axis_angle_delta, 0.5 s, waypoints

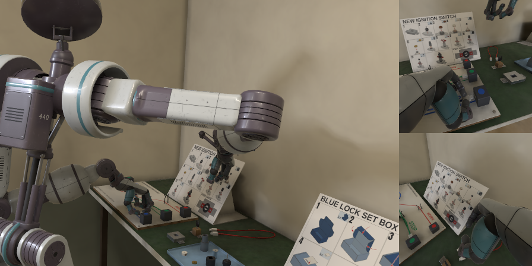R 496 -395 1008, -5 32 -95, 99 -12 -9, 11, tips 24 36 134, 26 80 135, 9 54 93. L 428 -99 830, -20 -37 -91, -87 50 -2, 1, tips 27 -42 133, 28 -71 136, 8 -57 78. Base. Camera -975 -980 1481, 90 41 -17, 42 -91 6

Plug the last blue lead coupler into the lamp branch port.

right position: 0.0 0.0 0.0; gripper: 1.1; thumb: 0.0 0.0 0.0; index: 0.0 0.0 0.0; middle: -0.1 0.0 0.0
left position: -0.2 -0.6 -0.2; rotation: 0.00 0.00 -1.00 4.5; gripper: 0.0; thumb: 0.1 -0.9 -0.4; index: 0.1 0.9 -0.5; middle: 0.0 0.0 0.0
base: 0.0 0.0 0.0
